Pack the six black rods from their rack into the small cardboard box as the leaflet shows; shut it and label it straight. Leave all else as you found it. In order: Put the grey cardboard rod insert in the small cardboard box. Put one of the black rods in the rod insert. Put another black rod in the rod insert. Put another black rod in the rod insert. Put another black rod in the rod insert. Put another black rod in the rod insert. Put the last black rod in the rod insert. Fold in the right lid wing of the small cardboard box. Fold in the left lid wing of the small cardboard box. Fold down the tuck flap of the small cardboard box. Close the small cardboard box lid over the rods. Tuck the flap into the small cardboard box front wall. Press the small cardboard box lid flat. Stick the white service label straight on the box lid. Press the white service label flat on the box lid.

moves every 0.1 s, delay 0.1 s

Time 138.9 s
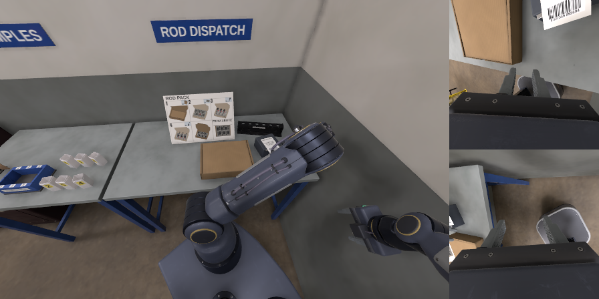C549 R599632288507594533519531407070e567529213 L560648368444582511583556500030e548563309 E550550

L505508510499515512500
L505508510499515512500
L505508510498515512500
L506508510498514512500
L506508510498515513500
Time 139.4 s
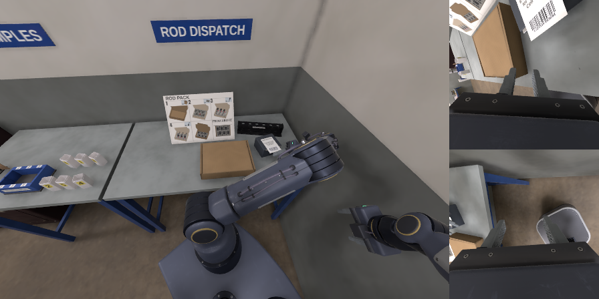C549 R599632288507594533519531407070e567529213 L563652373432569525566572478030e555574309 E550550

L506508510499514512500
L506508510499515512500
L506507511498515512500
L507508511498515513500
L507509512498515513500
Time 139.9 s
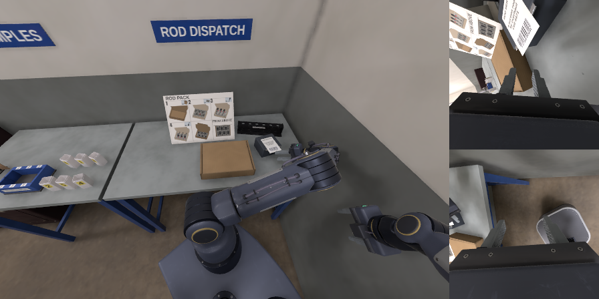C549 R599632288507594533519531407070e567529213 L567657379427554541540583461030e560586308 E550550

L505511515499514511500
L501510516499510508500
L499507511
L499503505500502501500
hold
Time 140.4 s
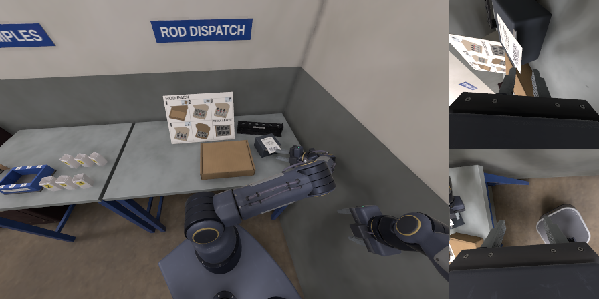C549 R599632288507594533519531407070e567529213 L569662386427543553517587453030e562595309 E550550

hold
hold
hold
L500500505500499500500
L500500512
L498500515
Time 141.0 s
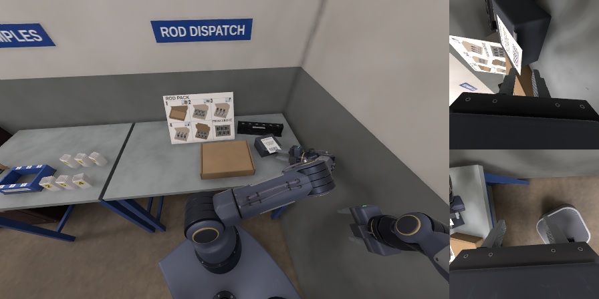C549 R599632288507594533519531407070e567529213 L569662387428543554517587453030e562595310 E550550

L496499514
L495498512
L495497510
L497497506
hold
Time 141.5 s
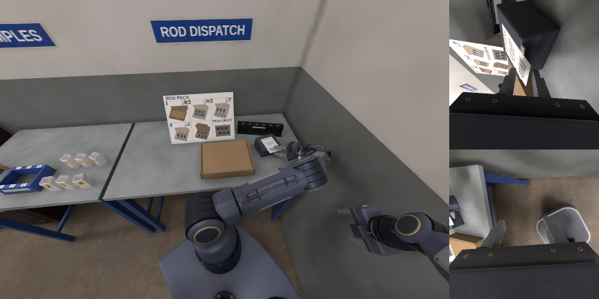C549 R599632288507594533519531407070e567529213 L568662393427543553517587453030e561598315 E550550

hold
L499499499500500500470
hold
hold
hold
